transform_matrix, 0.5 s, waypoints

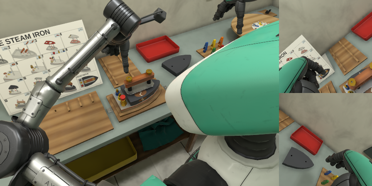R 382 -416 303, 0 0 -100, 98 -20 0, 96, tips 15 -12 123, 21 106 124, 4 106 125, -13 107 122, -28 104 102. L 494 -10 274, 1 -1 -100, -97 26 -1, 53, tips 15 0 126, 15 -93 127, 6 -44 73, -10 -40 65, -21 -39 59. Base. Camera 73 240 655, 53 -40 -75, -63 -78 -2
right matrix: 0.205 0.979 0.000 0.382 0.979 -0.205 -0.001 -0.416 -0.001 0.001 -1.000 0.303; gripper: 0.096; thumb: 0.015 -0.012 0.123; index: 0.021 0.106 0.124; middle: 0.004 0.106 0.125; ring: -0.013 0.107 0.122; little: -0.028 0.104 0.102
left matrix: -0.257 -0.966 0.010 0.494 -0.967 0.257 -0.007 -0.010 0.004 -0.011 -1.000 0.274; gripper: 0.053; thumb: 0.015 0.000 0.126; index: 0.015 -0.093 0.127; middle: 0.006 -0.044 0.073; ring: -0.010 -0.040 0.065; little: -0.021 -0.039 0.059
base: 0.000 0.000 0.000

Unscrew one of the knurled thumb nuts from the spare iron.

left matrix: -0.369 -0.929 0.020 0.502 -0.929 0.369 -0.010 -0.020 0.002 -0.022 -1.000 0.253; gripper: 0.052; thumb: 0.015 -0.001 0.125; index: 0.015 -0.091 0.126; middle: 0.006 -0.044 0.074; ring: -0.010 -0.040 0.066; little: -0.021 -0.039 0.060
